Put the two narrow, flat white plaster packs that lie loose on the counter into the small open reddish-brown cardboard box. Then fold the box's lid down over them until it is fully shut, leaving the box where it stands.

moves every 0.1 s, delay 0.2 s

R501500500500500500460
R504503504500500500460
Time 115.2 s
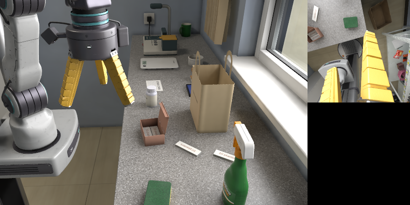C529 R473567373500600500504500400101e425522415

R509509509500500500460
R516517518500499500500
R524525526500498500500
R530530533500497500462
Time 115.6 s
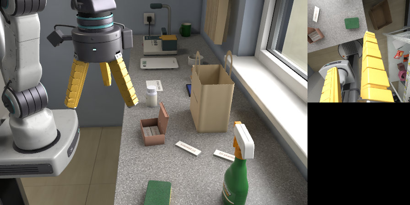C529 R476571377500600500505500400094e426522417

R533533536500496500500
R534535537500495500500
R535535537500494500500
R535535537500494499500
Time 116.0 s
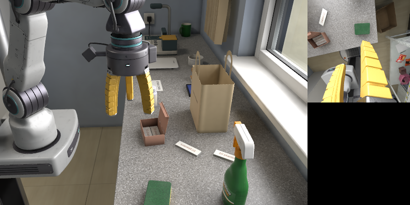C529 R490585392499600500510500401062e431523422

R534535537500494499500
R534535537500494499500
R534535537500494500500
R534536536500494500500
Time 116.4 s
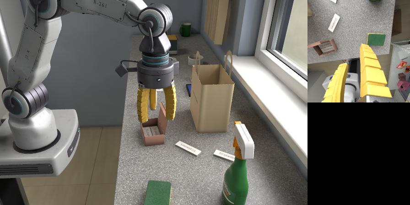C529 R504600408500600500519500402057e442527426

R534537536500494499500
R534538535500494499500
R533538534500495499500
R528537530500496499500
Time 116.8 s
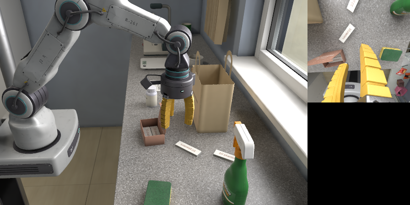C529 R520618426499600500529500404057e456536431

R523534524500497499500
R516528516500498499500
R509521508
R504512503
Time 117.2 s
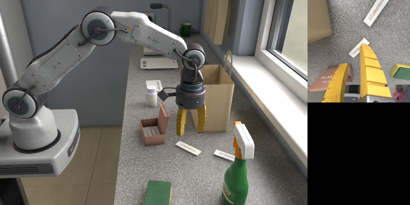C529 R529631435499600500532500405057e466547436

hold
hold
hold
hold
hold
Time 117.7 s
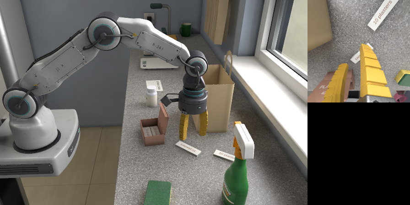C529 R530634436500600500533500405057e468549437

R499499499
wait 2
R500502499
R500509498
R500518497
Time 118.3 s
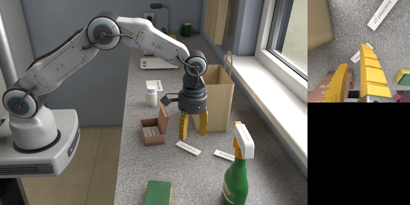C529 R530633436500600500533500405057e468549437

R500525497
R500527498
R500522499
R499515499500500500472
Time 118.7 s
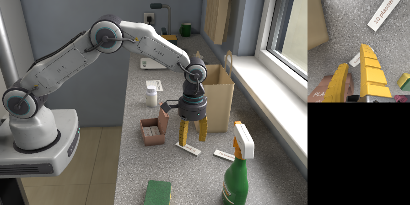C529 R530642435500600500533500405057e470552436

R500507499
R500503500
R500501500
hold
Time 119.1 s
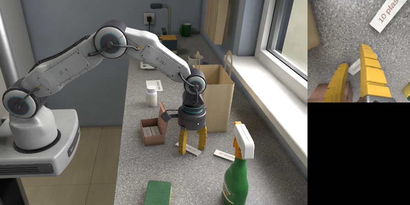C529 R530648435500600500533500405053e472554436

hold
hold
hold
hold
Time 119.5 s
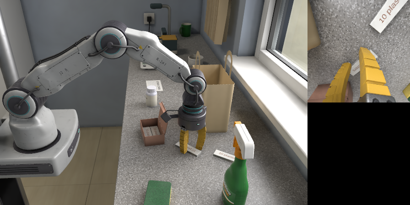C529 R530648435500600500533500405039e472554436

R499492500
R499481500500501500500
R499465500500505500490
R498453500500510500500
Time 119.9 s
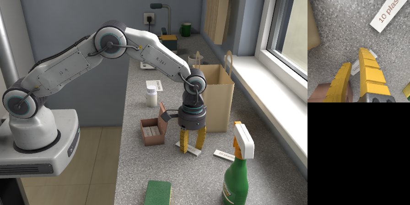C529 R530645435500600500532500405038e471553436

R496446501500515500500
R494444503500518500500
R489448505500518500500
R484456507500517501500
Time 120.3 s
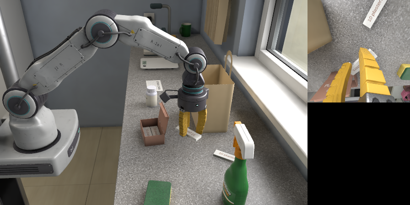C529 R528622436500600500512500401037e464544437

R479471510500515501500
R473485514500514500500
R463495519500514500500
R456499522500515501500
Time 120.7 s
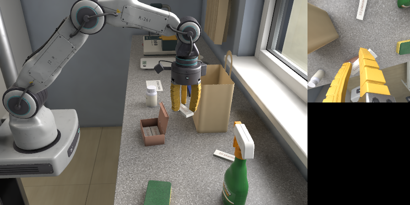C529 R521609440500600500491500400037e454534439

R457502521500513501500
R463507518500509501500
R472521514500505500500
R480534510500502500500
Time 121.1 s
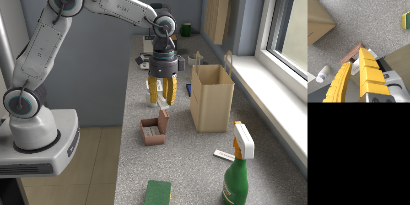C529 R501609450500600500470500405037e440525442

R488540505
R495538502
R498529500
R499519500
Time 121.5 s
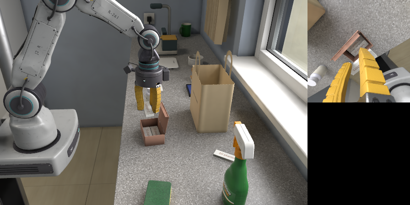C529 R495623453500600500468500405037e442526444

R500509499
R500503499
hold
hold
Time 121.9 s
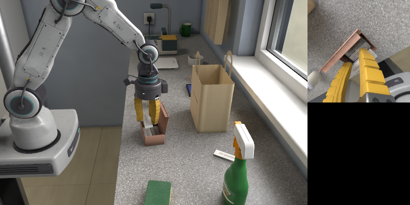C529 R495630453500600500468500405037e444528444

R505504500
R509508500
R509513500
R506514500500500500510
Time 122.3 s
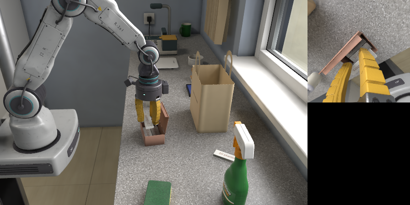C529 R497632453500600500468500405037e446529445

R503512500500500500507
R501508499
R499504499
R500501499
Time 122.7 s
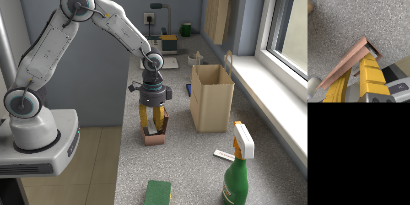C529 R498637453500600500468500405044e450532445

hold
hold
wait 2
R498491499
R496481499500500500514
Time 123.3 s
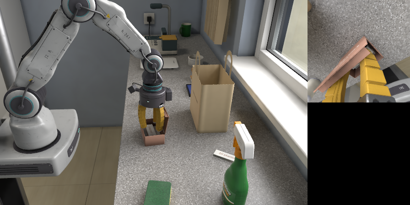C529 R498638453500600500468500405042e450532445

R495468498
R496458498500501500500
R500451497500502500500
R505450495500503500500
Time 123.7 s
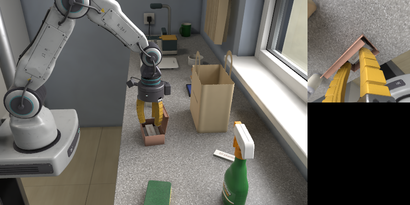C529 R497625453500600500468500405046e442527444

R514459491500503501500
R523470486500503501500
R534485481500503501500
R541495477500504500500
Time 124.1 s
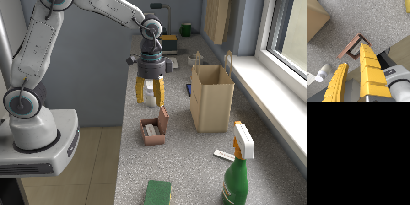C529 R501608450500600500464500407057e439525442

R547501474500505500500
R549502472500505500500
R546505474500504500500
R542507476500504500500
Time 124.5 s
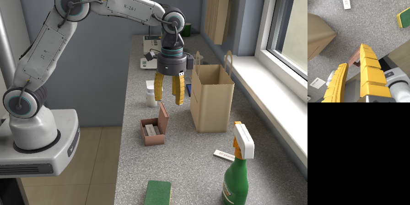C529 R519605441500600500458500409057e456536438

R540512477500504497500
R542520476500504493500
R541528477500504491500
R535535481499504492500
